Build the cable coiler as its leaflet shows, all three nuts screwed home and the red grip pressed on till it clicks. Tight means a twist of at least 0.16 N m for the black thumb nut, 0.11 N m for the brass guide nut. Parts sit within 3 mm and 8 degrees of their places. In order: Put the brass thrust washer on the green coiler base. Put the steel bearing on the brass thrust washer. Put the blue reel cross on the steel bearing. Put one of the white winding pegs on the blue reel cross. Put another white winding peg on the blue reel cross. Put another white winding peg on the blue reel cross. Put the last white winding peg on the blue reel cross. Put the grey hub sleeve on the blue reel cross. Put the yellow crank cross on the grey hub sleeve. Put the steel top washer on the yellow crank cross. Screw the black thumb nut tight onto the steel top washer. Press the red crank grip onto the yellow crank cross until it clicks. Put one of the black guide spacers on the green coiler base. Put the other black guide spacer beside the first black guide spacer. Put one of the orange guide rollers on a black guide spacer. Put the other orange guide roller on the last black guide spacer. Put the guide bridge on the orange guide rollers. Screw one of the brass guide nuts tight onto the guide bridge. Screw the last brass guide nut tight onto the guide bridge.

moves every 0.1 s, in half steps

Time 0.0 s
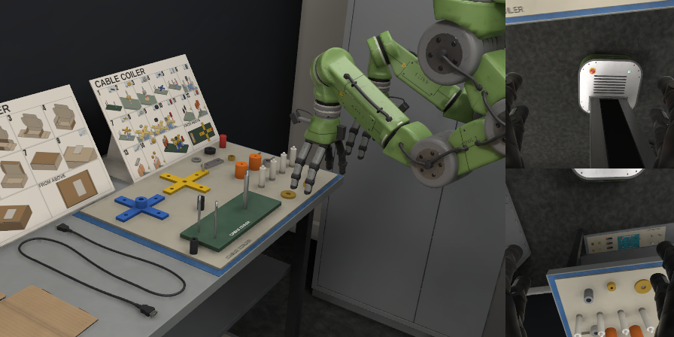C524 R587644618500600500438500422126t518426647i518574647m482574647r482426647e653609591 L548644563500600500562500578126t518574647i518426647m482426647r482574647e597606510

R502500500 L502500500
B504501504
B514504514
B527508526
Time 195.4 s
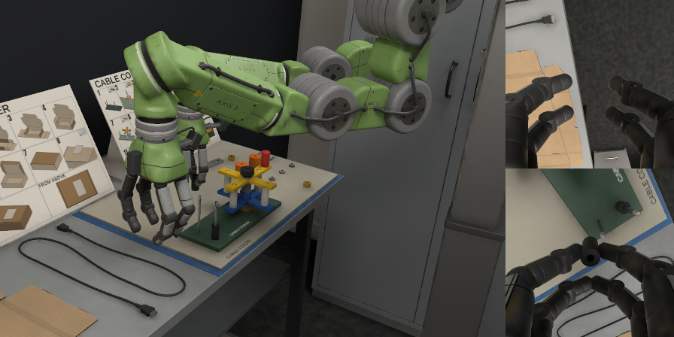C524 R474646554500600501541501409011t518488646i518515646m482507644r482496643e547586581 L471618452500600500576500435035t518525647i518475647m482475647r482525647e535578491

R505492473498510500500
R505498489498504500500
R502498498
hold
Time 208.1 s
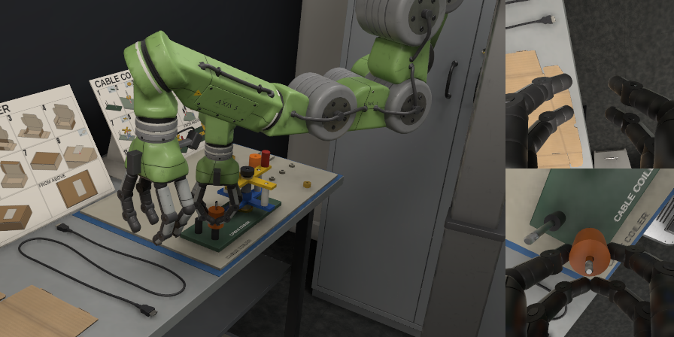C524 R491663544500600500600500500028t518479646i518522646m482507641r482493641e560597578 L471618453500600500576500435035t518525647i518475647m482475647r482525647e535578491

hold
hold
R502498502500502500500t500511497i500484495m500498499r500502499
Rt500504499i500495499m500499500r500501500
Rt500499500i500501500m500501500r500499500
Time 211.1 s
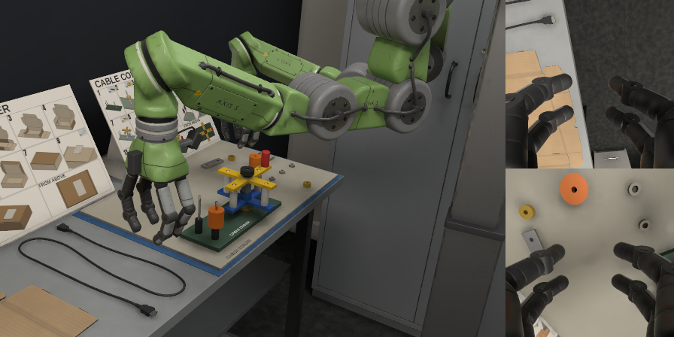C524 R503656645500600499555500417047t518469646i518531647m482531646r482469646e573603615 L471618453500600500576500435035t518525647i518475647m482475647r482525647e534578491

R551546574502526500500
R539550552502518500500
R523542527502510500500
R509528511
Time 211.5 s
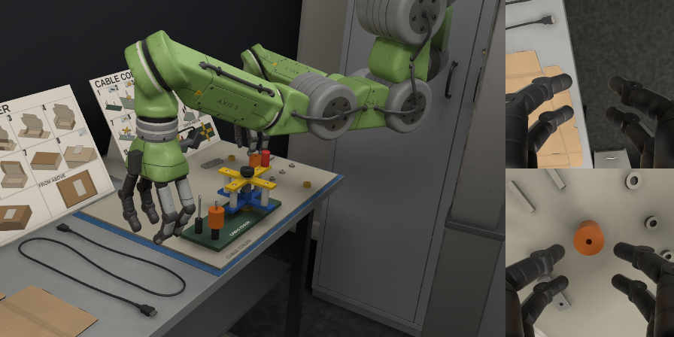C524 R510666655500600500545500411047t518469646i518531647m482531646r482469646e578606617 L471618453500600500576500435035t518525647i518475647m482475647r482525647e534578491

R504514503
R504504500500500500500
hold
hold
R502510502
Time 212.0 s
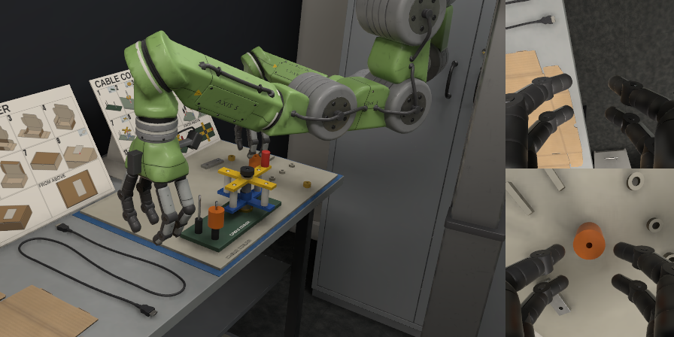C524 R510667655500600500545500410047t518469646i518531647m482531646r482469646e578607617 L471618453500600500576500435035t518525647i518475647m482475647r482525647e534578491

R502520502
R502528500
R500532500
R502526502
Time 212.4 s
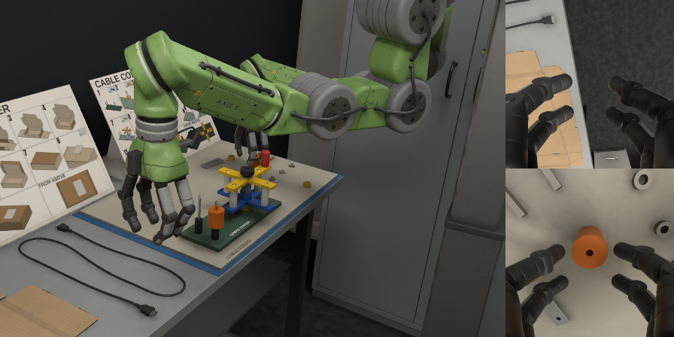C524 R510673655500600500545500411047t518469646i518531647m482531646r482469646e578608618 L471618453500600500576500435035t518525647i518475647m482475647r482525647e534578491

R502516500
hold
hold
hold
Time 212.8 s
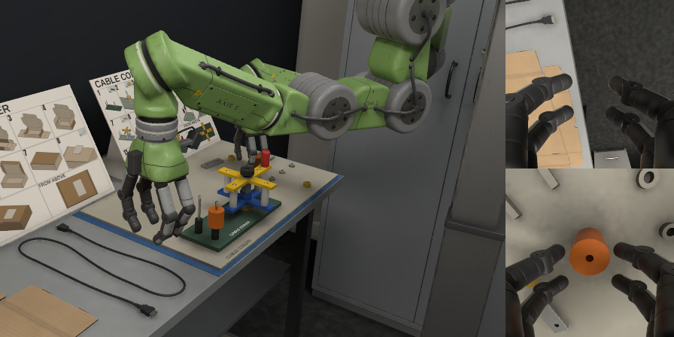C524 R510675655500600500545500411047t518469646i518531647m482531646r482469646e578609617 L471618453500600500576500435035t518525647i518475647m482475647r482525647e534578491

R502500502
Rt500503500i500497500m500498500r500502500
Rt500508500i500492500m500492500r500508500
Rt500512500i500488500m500489500r500511500
Rt500512500i500488500m500489500r500511500
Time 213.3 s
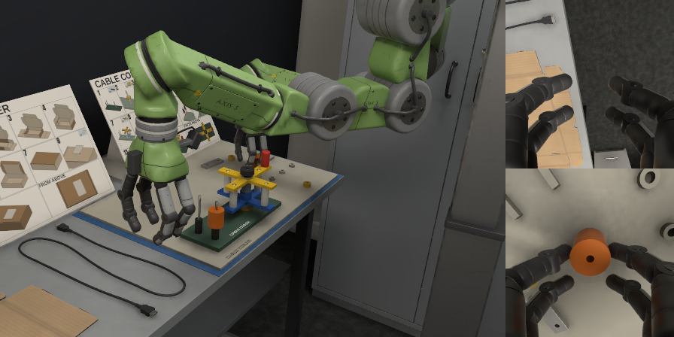C524 R510675655500600500545500411031t518477647i518524647m482523646r482477646e578609618 L471618453500600500576500435035t518525647i518475647m482475647r482525647e534578491

Rt500501500i500498500m500499500r500501500
Rt500504498i500491497m500495498r500505498
Rt500510495i500483493m500488495r500512495
Rt500513495i500481492m500485494r500515494
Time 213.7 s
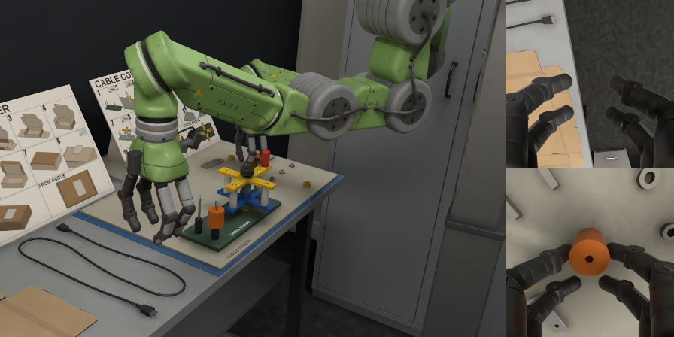C524 R510675655500600500545500411029t518478646i518522646m482514643r482486643e578609617 L471618453500600500576500435035t518525647i518475647m482475647r482525647e534578491

Rt500516495i500479493m500486495r500514495
Rm500492498r500508498
Rm500496499
Rr500503499
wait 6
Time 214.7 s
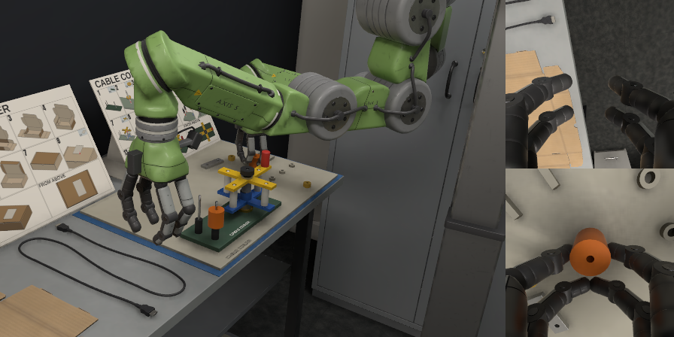C524 R510675655500600500545500411028t518479646i518523647m482506641r482493641e578609618 L471618453500600500576500435035t518525647i518475647m482475647r482525647e534578491

R502494500
R500486498
R495478495
R488472487500502500500
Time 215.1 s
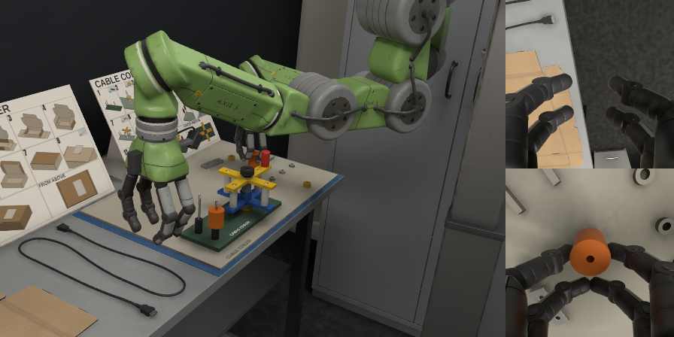C524 R509672654500600500544500410028t518479646i518523647m482506641r482493641e577608617 L471618453500600500576500435035t518525647i518475647m482475647r482525647e534578491

R468464466500508500500
R447458442500512500500
R434464423500512500500
R431470416500512500500
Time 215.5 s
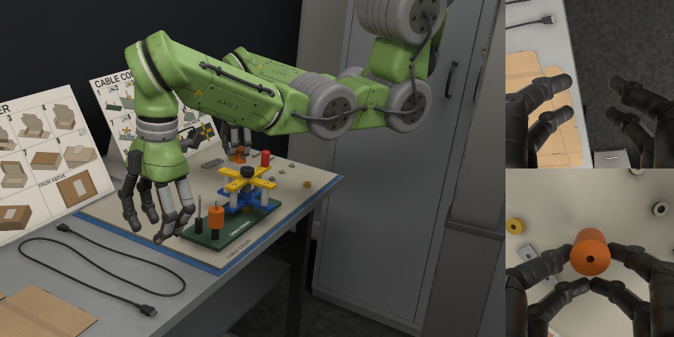C524 R497664640500600501537501407028t518479646i518523647m482506641r482493641e571606615 L471618453500600500576500435035t518525647i518475647m482475647r482525647e534578491

R435472409498512500500
R440472405498514500500
R448474402498514500500
R452472401500512502500
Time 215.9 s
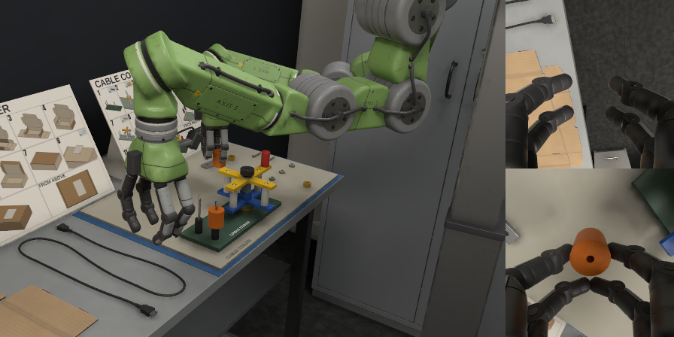C524 R483659619500600501527500404028t518479646i518523647m482506641r482493641e561601609 L471618453500600500576500435035t518525647i518475647m482475647r482525647e534578491

R457474398500512502500
R461474396498512500500
R469474393498512500500
R473474391498512502500
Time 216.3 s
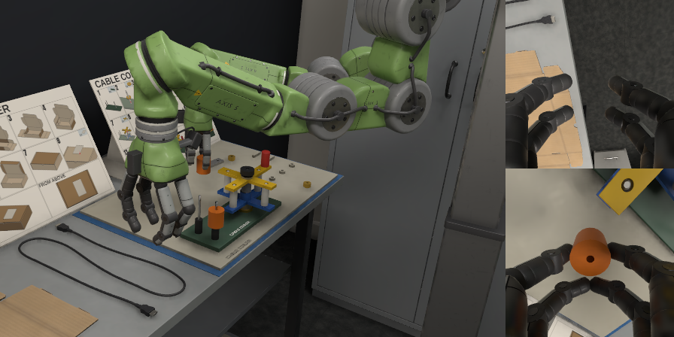C524 R475653595501600501518501402028t518479646i518523647m482506641r482493641e552597600 L471618452500600500576500435035t518525647i518475647m482475647r482525647e534578491

R478474390498512502500
R484474389498512500500
R490476388498512500500
R495476392498512502500
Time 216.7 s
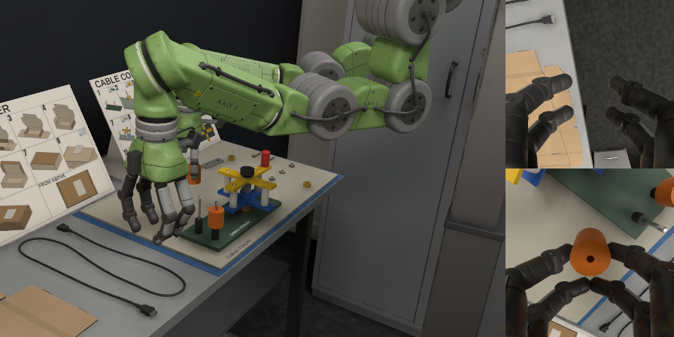C524 R471648571500600501508501400028t518479646i518523647m482506641r482493641e547591589 L471618452500600500576500435035t518525647i518475647m482475647r482525647e535578491

R500478403498510502500
R504482421498508500500
R506486447
R504490469500502500500
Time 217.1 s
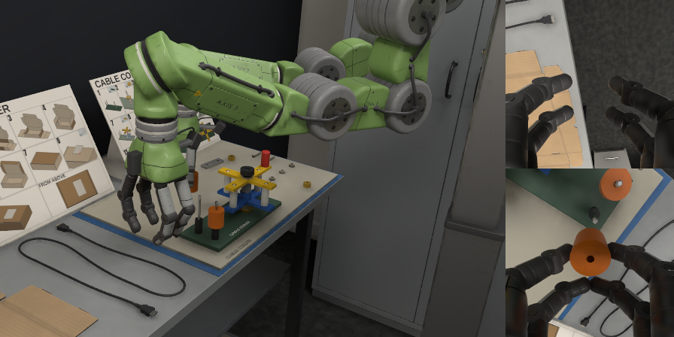C524 R471645555500600500503500400028t518479646i518523647m482506641r482493641e544587581 L471618452500600500576500435035t518525647i518475647m482475647r482525647e535578491

R505496487500502500500
hold
hold
hold
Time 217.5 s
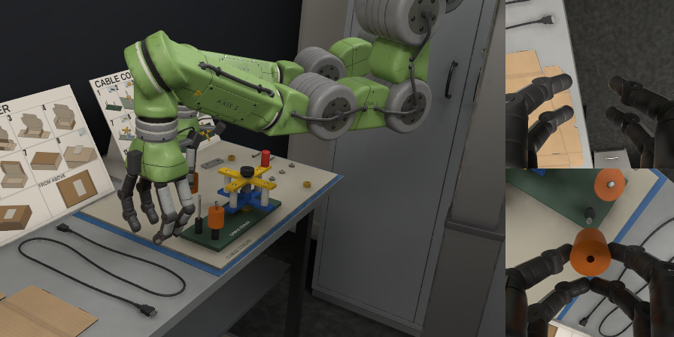C524 R471645554500600500503500400028t518479646i518523647m482506641r482493641e544587579 L471618453500600500576500435035t518525647i518475647m482475647r482525647e535578491

R525500503
R543504503
R532508502
R512508503
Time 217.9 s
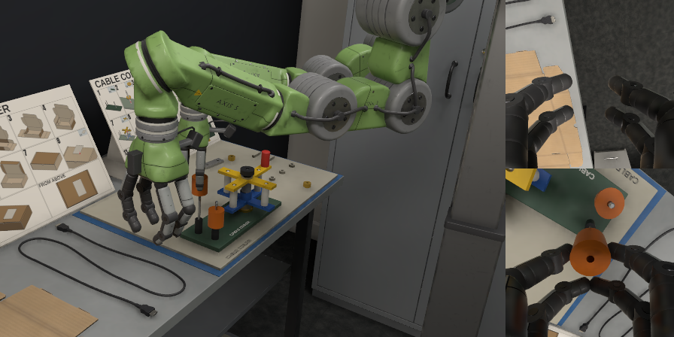C524 R477646554500600500503500400028t518479646i518523647m482506641r482493641e549591581 L471618452500600500576500435035t518525647i518475647m482475647r482525647e535578491

R504510502
R500510502
R500510502
R502510502
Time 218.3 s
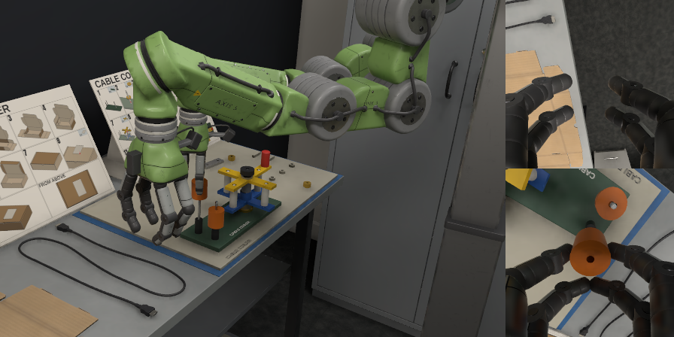C524 R476649554501600500503500400028t518479646i518523647m482506641r482493641e549592581 L471618452500600500576500435035t518525647i518475647m482475647r482525647e534578491

R504512502
R504516502
R504528502e502496500 Le498502498
R502538502498500502500e500500500
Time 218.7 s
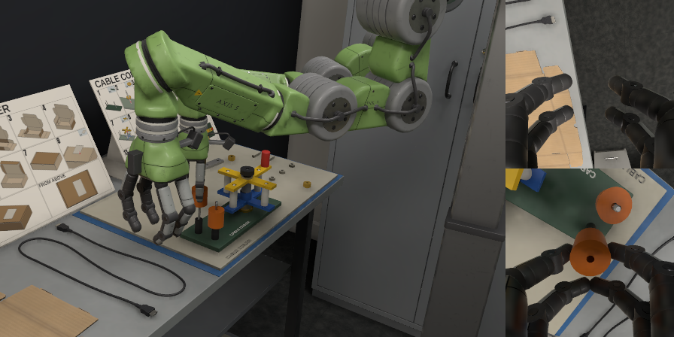C524 R476654554500600500503500400028t518479646i518523647m482506641r482493641e549592581 L471618453500600500576500435035t518525647i518475647m482475647r482525647e535578491

R502544502e500506500
R504542502
R502528500
R502516500
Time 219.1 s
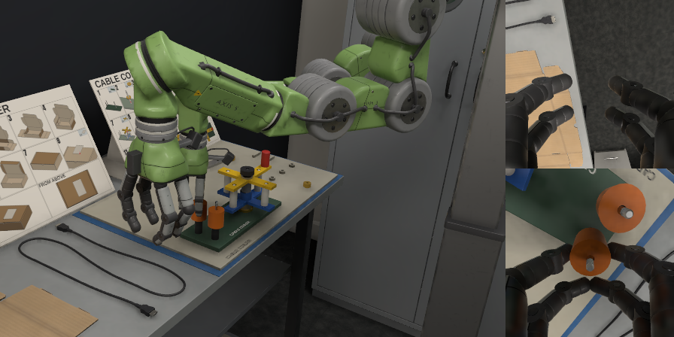C524 R476663554500600500503500400028t518479646i518523647m482506641r482493641e549594581 L471618453500600500576500435035t518525647i518475647m482475647r482525647e534578491

R502504502
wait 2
Rt500511496i500483494m500498499r500502499
Rt500504499i500494499m500499500r500501500
Rt500499500i500501500m500501500r500499500
Rt500499500i500501500m500501500r500499500
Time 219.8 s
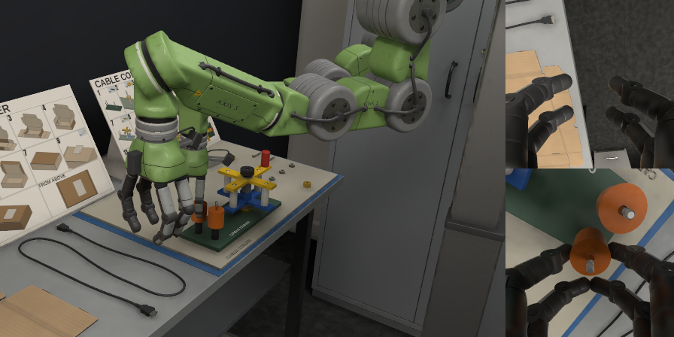C524 R476663554500600500503500400030t518478647i518524647m482507642r482493642e549594581 L471618453500600500576500435035t518525647i518475647m482475647r482525647e534578491

Rt500498500i500502500m500502500r500498500
R504498502t500498500i500502500m500503500r500497500
R504488502t500495500i500505500m500509502r500491502
R504474502t500492500i500508500m500518504r500482504
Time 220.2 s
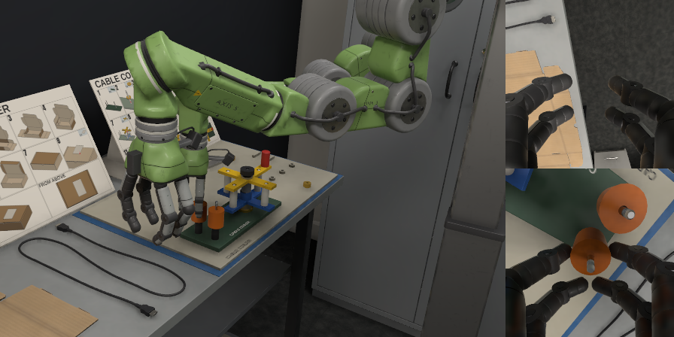C524 R476662554500600500503500400036t518475647i518527647m482511642r482489642e550594581 L471618453500600500576500435035t518525647i518475647m482475647r482525647e534578491

R502452502t500494500i500505500m500518504r500482504
R501434508500498500500m500514503r500486503
R494422533502492500500m500508501
R485424560502486498500r500496501
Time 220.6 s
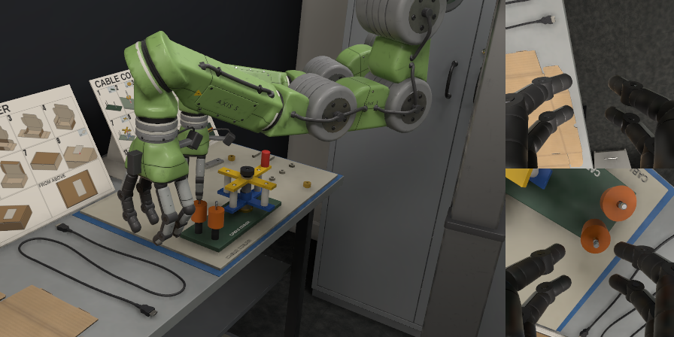C524 R476649557499600500505500400047t518469647i518532647m482529646r482471646e550592582 L471618452500600500576500435035t518525647i518475647m482475647r482525647e534578491

R481458589500480498500
R479496609500476498500
R482520617500474500500r500499500
R484524617502474500500m500501501
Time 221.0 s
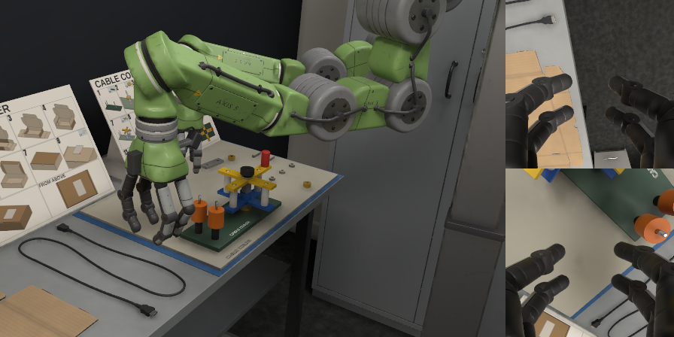C524 R471646579500600499522499403047t518469647i518532647m482531646r482469647e547590592 L471618453500600500576500435035t518525647i518475647m482475647r482525647e534578491

R492526616502474500500
R498526615500474502500
R506528616500474502500
R510526618502474500500
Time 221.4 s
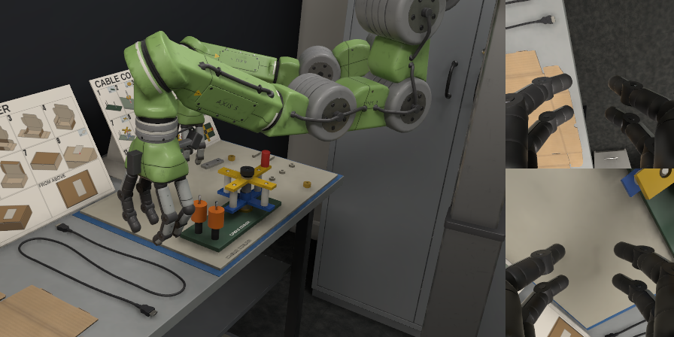C524 R469652605500600499542499409047t518469647i518532647m482532647r482469647e547591603 L471618452500600500576500435035t518525647i518475647m482475647r482525647e534578491

R514526615502474500500
R518526615502474502500
R524526614500474502500
R530528613500474500500
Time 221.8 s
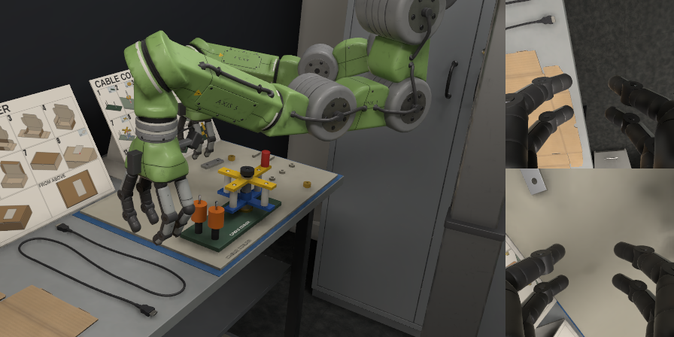C524 R473658630500600499559499419047t518469647i518532647m482532647r482469647e549592614 L471618453500600500576500435035t518525647i518475647m482475647r482525647e534578491

R536528610502474500500
R539526606502476502500
R537530588502480502500
R531534569502484500500
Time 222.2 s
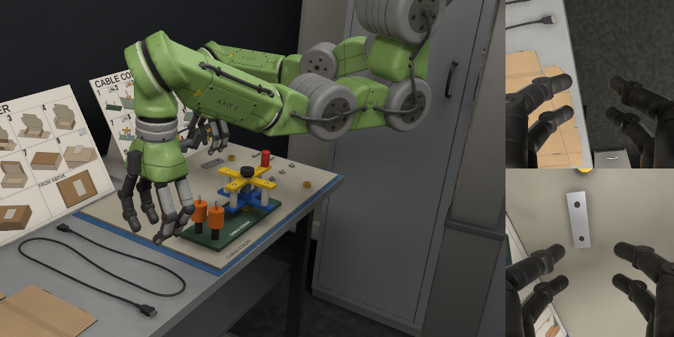C524 R480665652500600499573500431047t518469647i518532647m482532647r482469647e552593624 L471618453500600500576500435035t518525647i518475647m482475647r482525647e534578491

R519530544502490500500
R513522521500494502500
R507510507
R504502502
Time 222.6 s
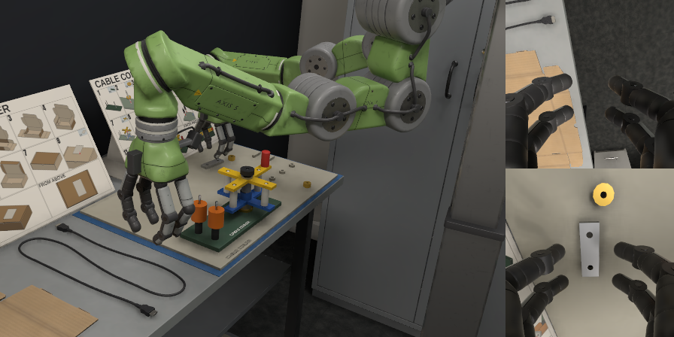C524 R483671659500600500577500436047t518469647i518532647m482532647r482469647e552594627 L471618453500600500576500435035t518525647i518475647m482475647r482525647e534578491

hold
hold
R502508502t500503500i500496500m500496500r500503500
R502520502t500502499i500496499m500496499
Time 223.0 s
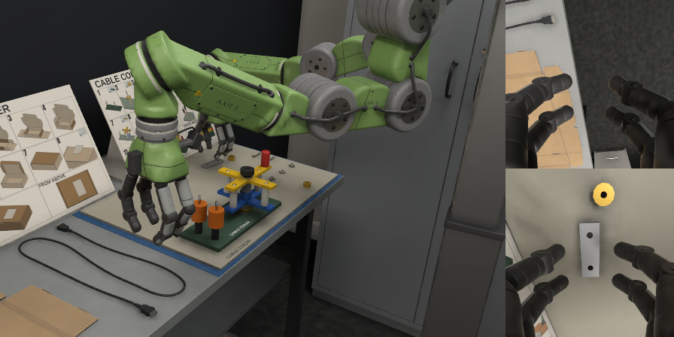C524 R483671659499600500576500436046t518469647i518531647m482531647r482469647e552594627 L471618453500600500576500435035t518525647i518475647m482475647r482525647e534578491

R504530502t500507499i500490498m500490498r500510498
R504532502t500503500i500497500m500497500r500504500
R502524502500500500500t500505500i500493499m500493499r500507499
R502514500t500500501i500501501m500502501r500498501
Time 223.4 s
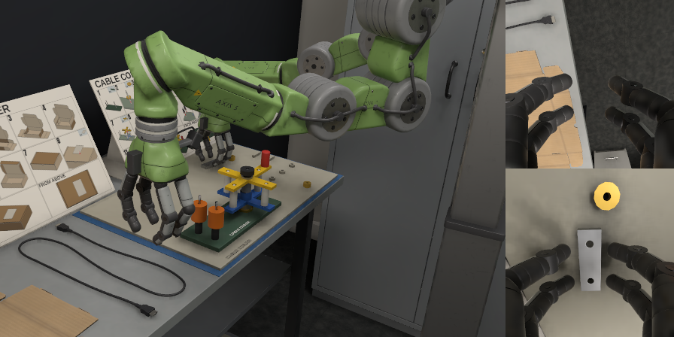C524 R483678659500600500576500436034t518475646i518524646m482524646r482476646e550593628 L471618453500600500576500435035t518525647i518475647m482475647r482525647e534578491

hold
R504500500
Rt500499500m500501500r500499500
Ri500501500
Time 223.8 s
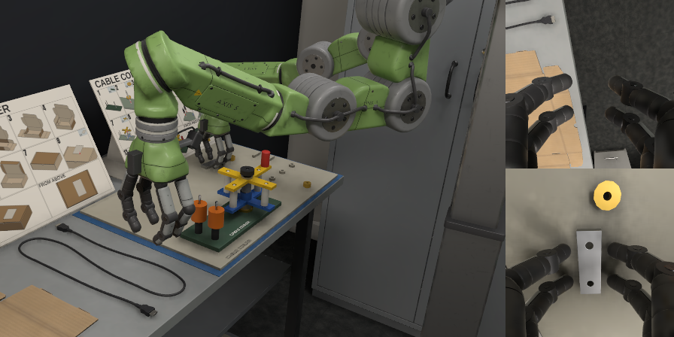C524 R483679659500600500576500436035t518474647i518525647m482526647r482474647e550593628 L471618453500600500576500435035t518525647i518475647m482475647r482525647e534578491

Rt500504500i500497500m500497500r500503500
Rt500510500i500491500m500491500r500509500
Rt500513500i500488500m500488500r500512500
Rt500508500i500488500m500488500r500512500
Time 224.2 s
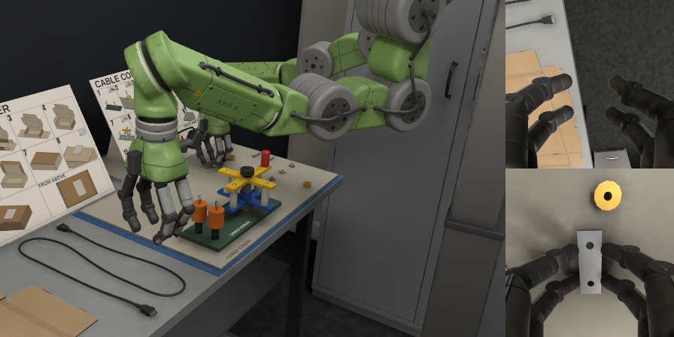C524 R483679659500600500576500436020t518483648i518519648m482518647r482482647e550593628 L471618453500600500576500435035t518525647i518475647m482475647r482525647e534578491

Rt500501500i500499500m500499500r500505500
Rt500506497i500492496m500493497r500506497
Rt500509496i500489495m500490495r500509496
Rt500508497m500490496r500508496
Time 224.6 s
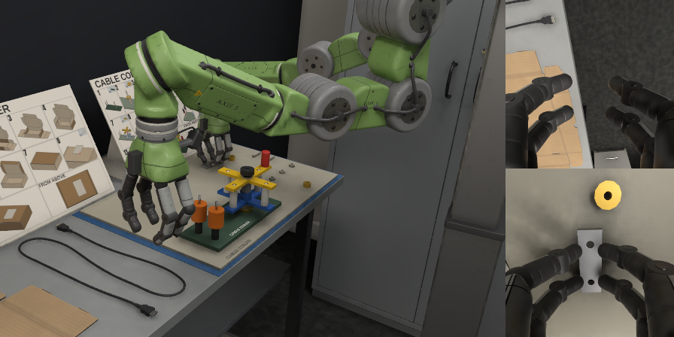C524 R483678659500600500576500435010t518488645i518514645m482514645r482487645e550593628 L471618452500600500576500435035t518525647i518475647m482475647r482525647e534578491

hold
Rt500503500i500492498m500493498r500506498
Rt500504499i500491497m500492497r500508497
Rt500505498i500490496m500490496r500509496
Ri500488496m500489496r500510496
Rt500506497i500487495m500488495r500512495
R504498502t500507497i500486494m500486495r500513495
R502492500t500508496i500485493m500485494r500514494
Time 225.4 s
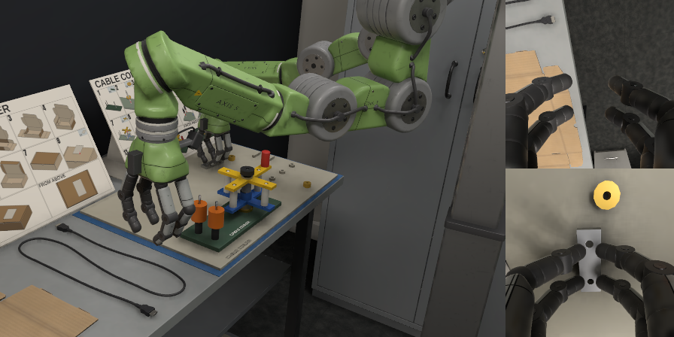C524 R483678659500600500576500435008t518489645i518514646m482514646r482486645e550593628 L471618452500600500576500435035t518525647i518475647m482475647r482525647e534578491

R499480494500502500500t500509496i500483493m500484493r500516493
R496468482500508500500t500510495i500482492m500483492r500517492
R490464453500518500500t500511495m500482492r500518492
R483460424500528500500t500512495i500480491m500481491r500520491
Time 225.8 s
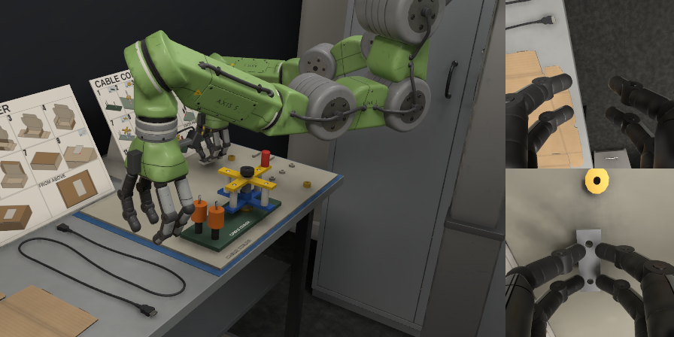C524 R481672654500600500572500430008t518489645i518513646m482513646r482486646e551594624 L471618453500600500576500435035t518525647i518475647m482475647r482525647e534578491

R480466406500536500500t500513494i500479490m500479490r500521490
R479472398500540500500t500514493i500478489m500478489r500522489
R483476393498542500500i500477488r500523488
R487474393498542500500
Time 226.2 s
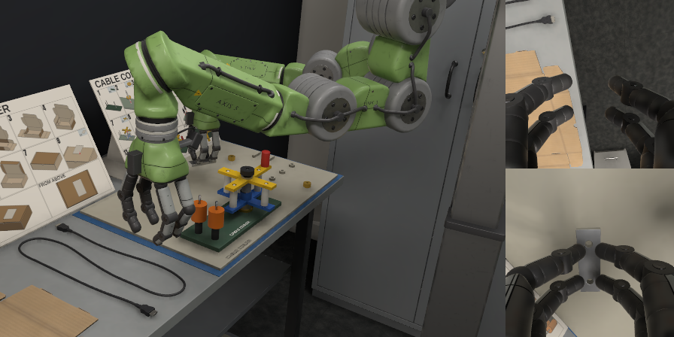C524 R476666632499600501548501412008t518489645i518513646m482513646r482486646e552596614 L471618452500600500576500435035t518525647i518475647m482475647r482525647e534578491

R495474394498540498500
R497472396498540500500
R503476395498542500500
R509474394498542500500
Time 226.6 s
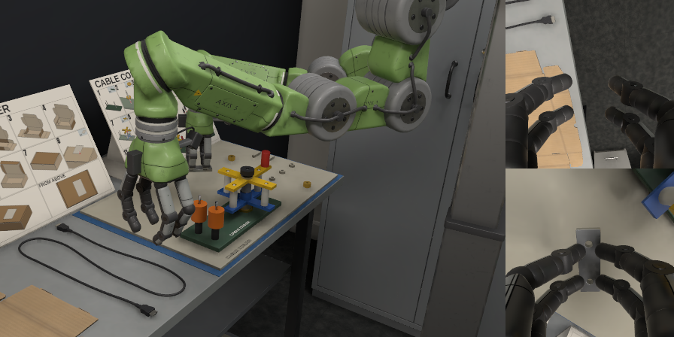C524 R475660608499600500519500402008t518489645i518513646m482513646r482486646e553598604 L471618453500600500576500435035t518525647i518475647m482475647r482525647e534578491

R513474394500542498500
R517474395500542498500
R522474397498542500500
R528474398498542500500
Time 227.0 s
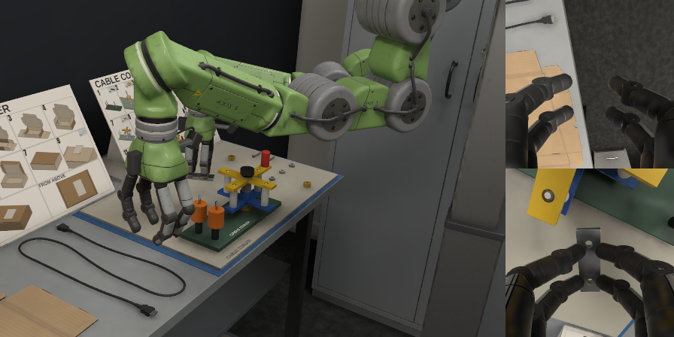C524 R478655584500600501486501401008t518489645i518513646m482513646r482486646e555599595 L471618452500600500576500435035t518525647i518475647m482475647r482525647e534578491

R534472399498542500500
R536472403498540500500
R536478415498536498500
R530482432500530498500
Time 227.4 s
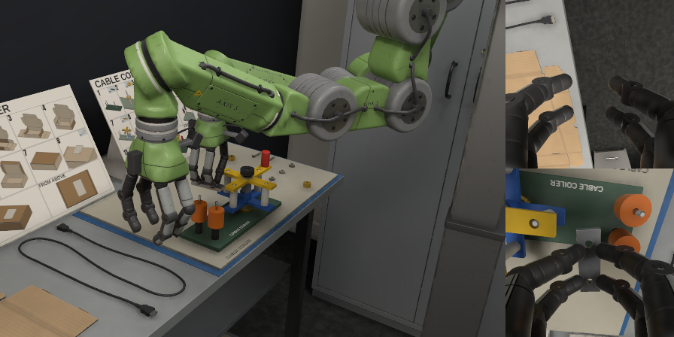C524 R486650563500600500457500410008t518489645i518513646m482513646r482486646e559599586 L471618452500600500576500435035t518525647i518475647m482475647r482525647e534578491

R522486453500522500500
R515490474498512500500
R509494489
hold
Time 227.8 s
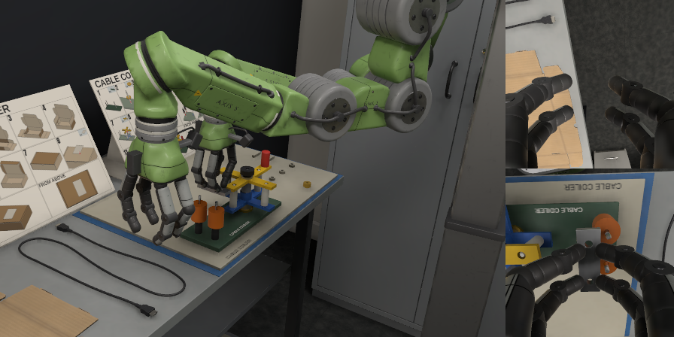C524 R489648556500600500448500415008t518489645i518513646m482513646r482486646e560599583 L471618452500600500576500435035t518525647i518475647m482475647r482525647e534578491

R502498502500500500500
hold
R502500498
R490504483
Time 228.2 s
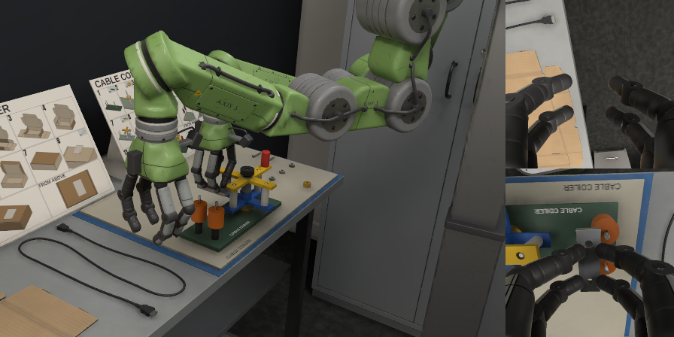C524 R488648555500600500448500415008t518489645i518513646m482513646r482486646e559599583 L471618453500600500576500435035t518525647i518475647m482475647r482525647e534578491

R480506470
R487508477
R497510492
R502510502
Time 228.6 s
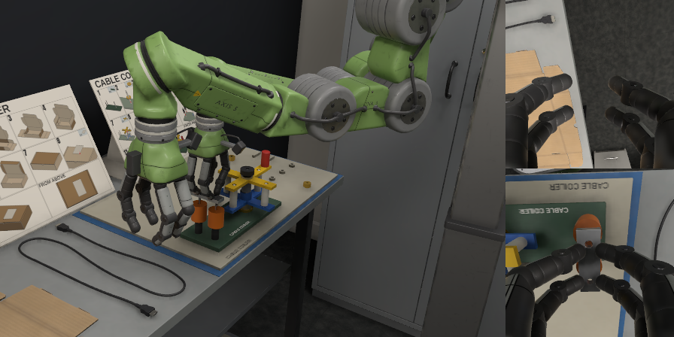C524 R485650551500600500448501415008t518489645i518513646m482513646r482486646e556597581 L471618452500600500576500435035t518525647i518475647m482475647r482525647e534578491

R504508503
R504510503
R504516502
R504522502500502500500
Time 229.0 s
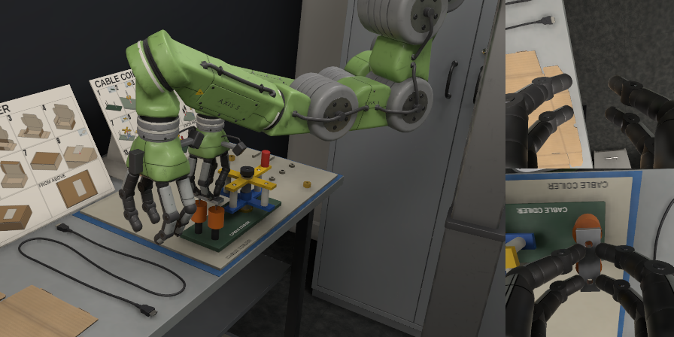C524 R485651551499600500447499415008t518489645i518513646m482513646r482486646e556598581 L472618453499600500576501435035t518525647i518475647m482475647r482525647e534578491

R504530503
R504536503
R504542503
hold
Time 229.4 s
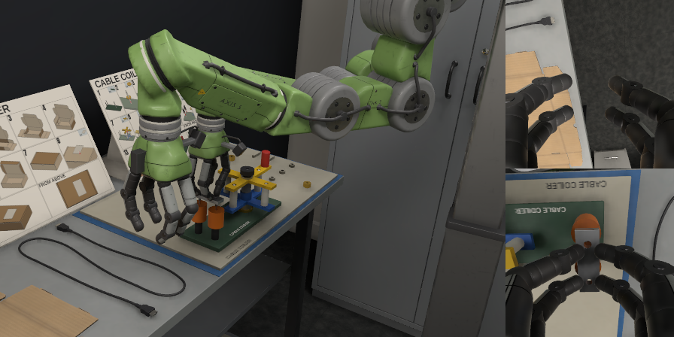C524 R485651551498600499447499415009t518488645i518512645m482513645r482485645e556598580 L472618453499600500576501435035t518525647i518475647m482475647r482525647e534578491

L494502501
hold
hold
R507530505
R507518505
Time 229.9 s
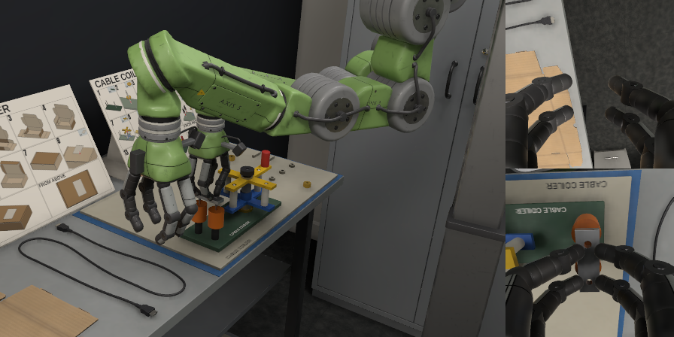C524 R485651551499600500447499415009t518488645i518512645m482513645r482485645e556598580 L472618452499600500576501435035t518525647i518475647m482475647r482525647e534579491

R506508503
R506500503
R506494503
R506492503
